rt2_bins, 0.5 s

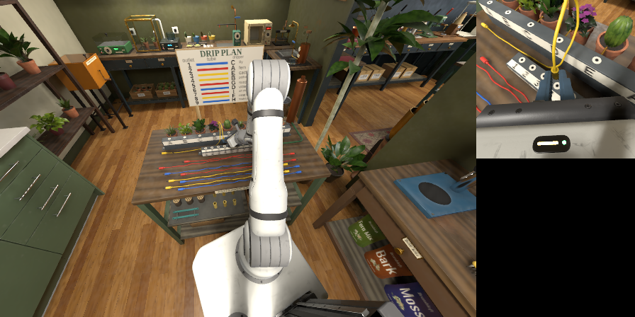R 643 -124 94, 74 35 -57, 42 -91 0, 11. Base. Head -26 49. Camera -6 115 719, 59 -29 -75, -45 -90 0

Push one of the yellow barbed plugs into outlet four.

0 129 128 128 128 128 128 255 128 128 128 128 128
